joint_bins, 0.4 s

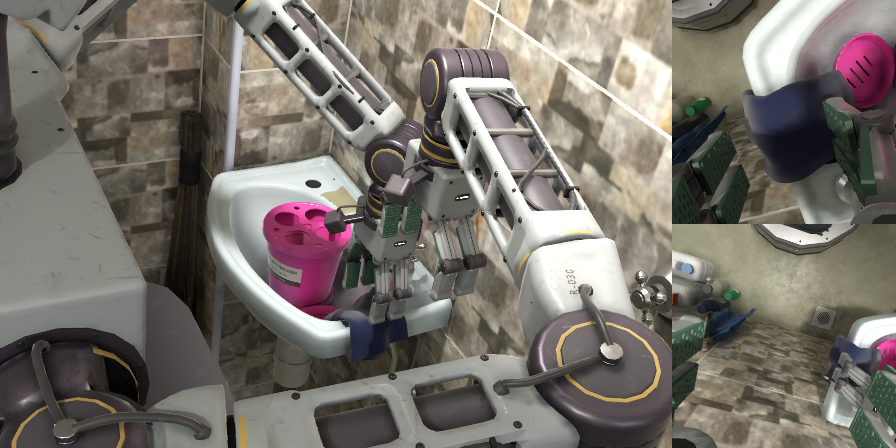R joints 97 17 -85 94 97 -97 77, 505 49 1006, 0 0 -100, 0 100 0, 112. L joints -59 144 39 104 111 -55 50, 553 208 823, 0 0 -100, 0 100 0, 70. Torso joints 266. Camera -32 -648 1634, 42 71 -56, 89 -43 13

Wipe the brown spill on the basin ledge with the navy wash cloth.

128 128 128 128 128 128 128 255 117 131 124 124 121 139 130 159 128
